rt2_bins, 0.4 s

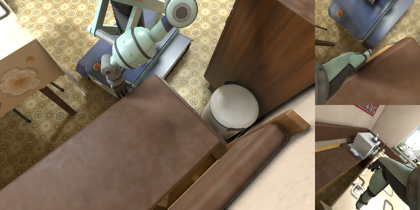R 532 10 997, 0 0 -100, 100 0 0, 96, tips 15 -12 123, 21 106 124, 4 106 125, -13 107 122. L 370 300 413, 20 78 -60, 14 58 80, 0, tips 64 -96 80, 23 -81 105, 5 -86 111, -14 -80 106. Camera 587 584 1241, -30 -21 -93, -57 82 0

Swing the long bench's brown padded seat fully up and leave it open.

0 128 128 128 128 128 128 0 128 128 128 128 128 128 128 128 128 128 128 128 129 128 170 139 123 122 255 128 128 128 128 129 127 128 130 128 129 130 128
